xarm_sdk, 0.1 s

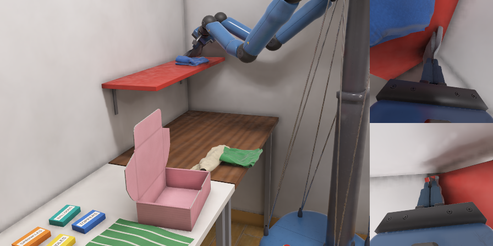R 796 -124 444, 74 -23 -64, -68 -20 -71, 6. L 764 -13 443, 72 -36 -59, 68 20 71, 4. Base. Camera -544 1575 642, 64 -71 -31, -75 -66 -5
right.set_servo_cartesian([796.3, -124.3, 444.3, -131.9, -17.3, -92.1])
right.set_gripper_position(57)
left.set_servo_cartesian([763.6, -13.3, 443.5, 130.0, 22.8, 81.4])
left.set_gripper_position(36)
base.move(0.0, 0.0, 0.0)

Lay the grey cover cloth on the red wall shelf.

right.set_servo_cartesian([794.8, -124.3, 442.8, -131.9, -17.3, -92.2])
right.set_gripper_position(42)
left.set_servo_cartesian([762.0, -14.3, 442.0, 130.0, 22.9, 81.4])
left.set_gripper_position(11)
base.move(0.1, 0.0, 0.0)
